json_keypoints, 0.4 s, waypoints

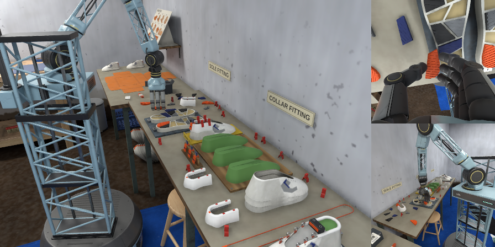R 223 -448 82, 0 0 -100, -100 -8 0, 30, tips 0 -27 176, 30 21 177, 0 26 178, -30 23 178. Base. Camera -1347 -595 717, 90 -1 -44, -2 -100 -3
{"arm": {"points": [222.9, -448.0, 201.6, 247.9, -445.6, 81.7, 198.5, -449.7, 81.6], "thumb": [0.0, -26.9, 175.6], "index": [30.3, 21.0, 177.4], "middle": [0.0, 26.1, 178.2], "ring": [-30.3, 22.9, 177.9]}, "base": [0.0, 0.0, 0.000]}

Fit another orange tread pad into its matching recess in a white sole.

{"arm": {"points": [152.1, -451.3, 193.8, 169.5, -449.0, 73.8, 134.9, -453.0, 73.8], "thumb": [0.0, -22.6, 174.1], "index": [30.3, 20.4, 177.3], "middle": [0.0, 21.9, 176.9], "ring": [-30.3, 22.1, 177.6]}}
